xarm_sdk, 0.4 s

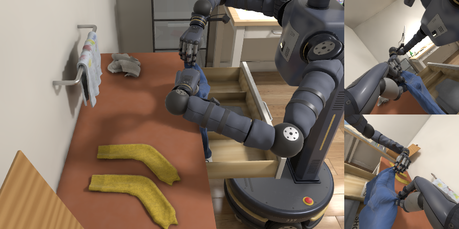R 479 18 910, 12 32 -94, 33 88 34, 1, tips 15 37 125, 22 52 126, 6 53 127, -12 47 121, -28 49 109. L 480 187 909, -16 -62 -76, 19 74 -65, 0, tips 15 -37 123, 21 -49 125, 4 -47 125, -13 -47 122, -28 -49 110. Base. Camera 573 1121 1550, -1 -77 -63, -100 1 0
right.set_servo_cartesian([478.9, 18.3, 910.0, 160.1, -0.2, 159.2])
right.set_gripper_position(5)
right.move_thumb(15.4, 36.7, 125.4)
right.move_index(21.6, 51.9, 126.1)
right.move_middle(5.9, 52.6, 126.5)
right.move_ring(-12.3, 47.2, 121.4)
right.move_little(-28.0, 48.8, 109.0)
left.set_servo_cartesian([480.3, 186.5, 909.1, -139.8, -0.2, 165.6])
left.set_gripper_position(0)
left.move_thumb(15.0, -36.9, 123.3)
left.move_index(21.4, -49.5, 125.4)
left.move_middle(3.5, -46.7, 125.4)
left.move_ring(-12.8, -46.7, 121.7)
left.move_little(-28.0, -48.8, 109.7)
base.move(0.0, 0.0, 0.0)

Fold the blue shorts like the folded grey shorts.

right.set_servo_cartesian([513.3, 17.9, 879.7, 160.0, 0.0, 158.4])
right.set_gripper_position(0)
right.move_thumb(20.7, 82.1, 99.4)
right.move_index(18.1, 25.7, 113.1)
right.move_middle(4.8, 38.6, 118.6)
right.move_ring(-12.2, 47.2, 121.2)
right.move_little(-27.9, 49.1, 109.0)
left.set_servo_cartesian([514.4, 186.7, 879.3, -140.1, 0.1, 168.3])
left.move_thumb(20.6, -74.6, 102.5)
left.move_index(17.4, -25.2, 112.0)
left.move_middle(5.7, -35.9, 118.8)
left.move_ring(-12.8, -47.4, 121.7)
